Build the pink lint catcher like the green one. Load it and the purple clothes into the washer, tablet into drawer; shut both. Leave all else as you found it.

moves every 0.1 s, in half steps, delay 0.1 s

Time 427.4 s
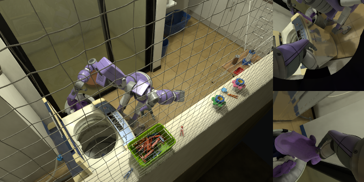C552 R321899539464586536452516414000t516544620i516559623m507545563r490543555e372853614 L507835442518585450579457456071t515512623i515395623m506456574r490460566e571818482

hold
hold
hold
hold
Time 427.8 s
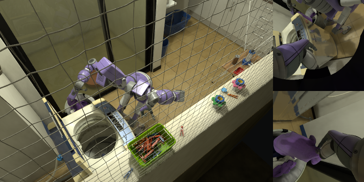C552 R321899539464586536452516414000t516544620i516559623m507545563r490543555e372853614 L507835442518585450579457456071t515512623i515395623m506456574r490460566e571818482

hold
hold
hold
hold
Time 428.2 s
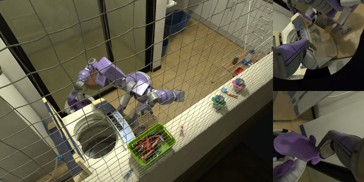C552 R321899539464586536452516414000t516544620i516559623m507545563r490543555e372853614 L507835442518585450579457456071t515512623i515395623m506456574r490460566e571818482

hold
hold
hold
hold
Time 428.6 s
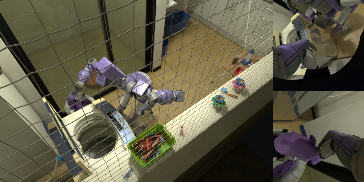C552 R321899539464586536452516414000t516544620i516559623m507545563r490543555e372853614 L507835442518585450579457456071t515512623i515395623m506456574r490460566e571818482

hold
hold
hold
hold
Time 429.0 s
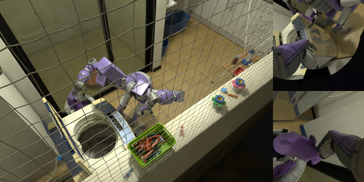C552 R321899539464586536452516414000t516544620i516559623m507545563r490543555e372853614 L507835442518585450579457456071t515512623i515395623m506456574r490460566e571818482

hold
hold
hold
hold
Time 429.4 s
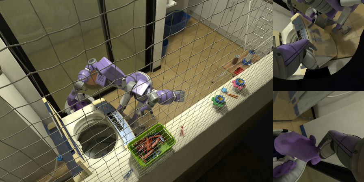C552 R321899539464586536452516414000t516544620i516559623m507545563r490543555e372853614 L507835442518585450579457456071t515512623i515395623m506456574r490460566e571818482

hold
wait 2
R496474497498498500500
R491446495494496499500
R487420492490494501500
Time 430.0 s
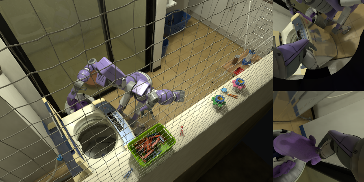C552 R320896539464586535452515413000t516544620i516559623m507545563r490543555e372853614 L507835442518585450579457456071t515512623i515395623m506456574r490460566e571818482

R485404492486494500500
R485392490484492500500
R488390488484492500500
R494392485482490501500
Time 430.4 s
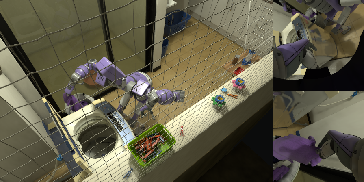C552 R317876537462590524457506410000t516545620i516560623m507545563r490543555e371853613 L507835442518585450579457456071t515512623i515395623m506456574r490460566e571818482

R500392484478488501500e481490489
R509394481474488500500
R515396480472488500500
R521398477470486500500
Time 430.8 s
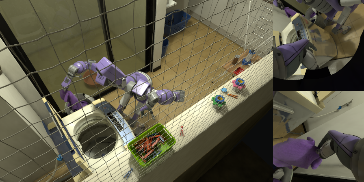C552 R318853532461592505465490407000t516545620i516560623m507545563r490543555e367851610 L507835442518585450579457456071t515512623i515395623m506456574r490460566e571818482

R526398475467484501500
R526402475467484501500
R528398476465482501500t508540467
R528402476466482499500
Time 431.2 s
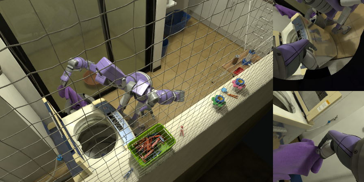C552 R324831526462590479476468408000t516545620i516560623m507545563r490543555e362850607 L507835442518585450579457456071t515512623i515395623m506456574r490460566e571818482

R526402475466484499500
R526404473465484501500i513449461
R528402474465484501500
R528402472465484501500
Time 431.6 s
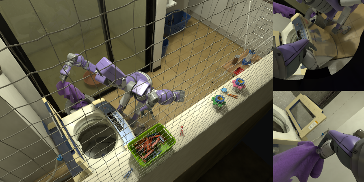C552 R330810520466581453487446417000t516546619i516561623m507545563r490543555e358846603 L507835442519585450579457456071t515512623i515395623m506456574r490460566e571818482

R529404470467482501500
R534412462469482502500
R537418455471482502500t508539468
R545428442475480503500
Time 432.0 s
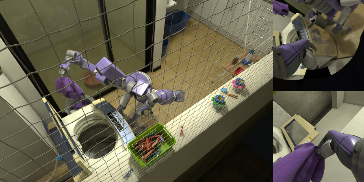C552 R337790512473568432497428430000t516546619i516561623m507545563r490543555e354839600 L507835442519585450579457456071t515512623i515395623m506456574r490460566e571818482

R548438432481480505500
R551454422487480506500
R556468415493480507500
R557484413499482508500
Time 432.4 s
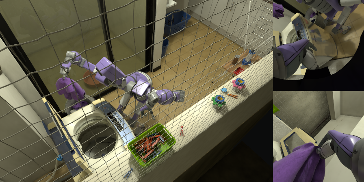C552 R348777497482558421509421440000t516546619i516561623m507545563r490543555e350828596 L507835442519585450579457456071t515512623i515395623m506456574r490460566e571818482

R557492411501484508500
R557496409503484510500e485440451
R557498409505484511500
R558500407505484509500
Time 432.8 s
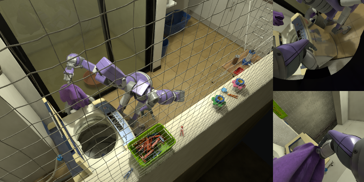C552 R361775478488559420522423440000t516547619i516561623m507545563r490543555e347815588 L507835442519585450579457456071t515512623i515395623m506456574r490460566e571818482

R557498411505484509500
R559500409505482509500
R558500407505484509500
R558500407505484509500
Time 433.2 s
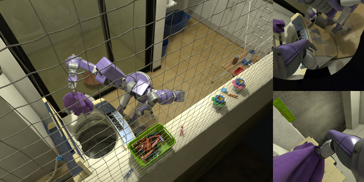C552 R374776459494562422534427440000t516547619i516561623m507545563r490543555e346802574 L507835442519585450579457456071t515512623i515395623m506456574r490460566e571818482

R560500407505484511500
R560504407505482511500
R557512409505482511500e510476402
R550532418507482511500
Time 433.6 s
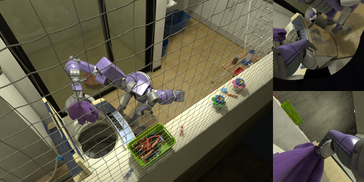C552 R387776439498565424547433442000t516547619i516561623m507545563r490543555e349791555 L507835442519585450579457456071t515512623i515395623m506456574r490460566e571818482

R545556428507482511500
R534578446507480511500
R521594467505482511500
R508606483505484509500
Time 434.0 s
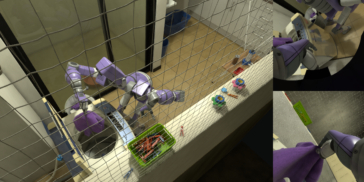C552 R396789426503569427560440446000t516547619i516561623m507545563r490543555e350791538 L507835441519585450579457456071t515512623i515395623m506456574r490460566e571818482

R501610494505486509500
R498610500505486509500
R500608500505486509500
R500608500505486507500
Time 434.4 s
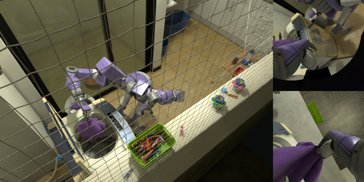C552 R397813425506571430569446451000t517547619i516561623m507545563r490543555e345802535 L507835442518585450579457456071t515512623i515395623m506456574r490460566e571818482

R500608500505486507500
R500608500507486507500
R500610500507486509500
R500606500505486509500
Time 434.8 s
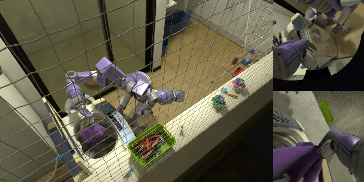C552 R397836425509574434576452456000t517547619i516561623m507545563r490543555e342815533 L507835442518585450579457456071t515512623i515395623m506456574r490460566e571818482

R500598500505488507500
R500584500505490507500
R500560498503492505500
R500532500
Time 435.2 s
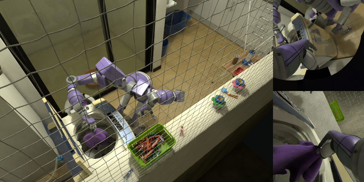C552 R397855425510577437582457462000t517547619i516561623m507545563r490543555e341827530 L507835442518585450579457456071t515512623i515395623m506456574r490460566e571818482

hold
hold
hold
hold
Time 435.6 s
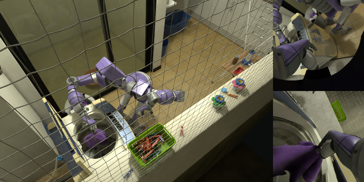C552 R397858425511577437582458463000t517547619i516562623m507545563r490543555e341830530 L507835442518585450579457456071t515512623i515395623m506456574r490460566e571818482

hold
R500500500
hold
hold
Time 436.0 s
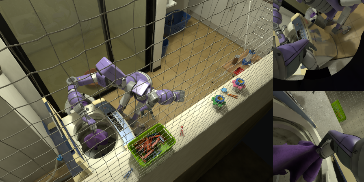C552 R397858425511577437582458462000t517547619i516562623m507545563r490543555e341830530 L507835442518585450579457456071t515512623i515395623m506456574r490460566e571818482

hold
hold
hold
hold
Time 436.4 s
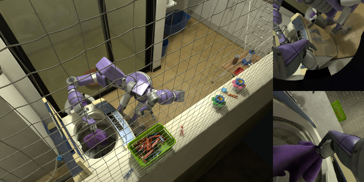C552 R397858425511577437582458462000t517547619i516562623m507545563r490543555e341830530 L507835442518585450579457456071t515512623i515395623m506456574r490460566e571818482

hold
hold
hold
hold
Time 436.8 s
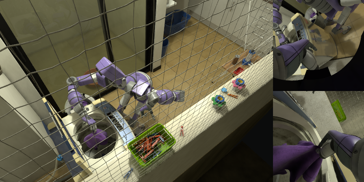C552 R397858425511577437582458462000t517547619i516562623m507545563r490543555e341830530 L507835442518585450579457456071t515512623i515395623m506456574r490460566e571818482

hold
hold
hold
hold
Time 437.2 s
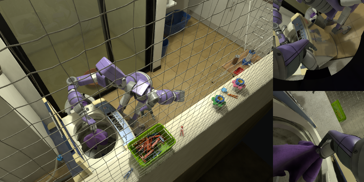C552 R397858425511577437582458462000t517547619i516562623m507545563r490543555e341830530 L507835442518585450579457456071t515512623i515395623m506456574r490460566e571818482

hold
hold
hold
hold
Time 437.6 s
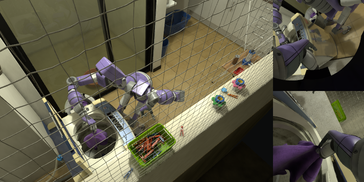C552 R397858425511577437582458462000t517547619i516562623m507545563r490543555e341830530 L507835442518585450579457456071t515512623i515395623m506456574r490460566e571818482

hold
hold
hold
hold
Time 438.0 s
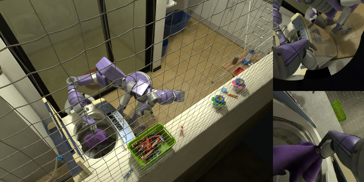C552 R397858425511577437582458462000t517547619i516562623m507545563r490543555e341830530 L507835442518585450579457456071t515512623i515395623m506456574r490460566e571818482

hold
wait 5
Rt506534474i511451467m500500501r500499501
Rt502514492i505471487m500499505r500498504
Rt499484504i501501501m500499510r500497509
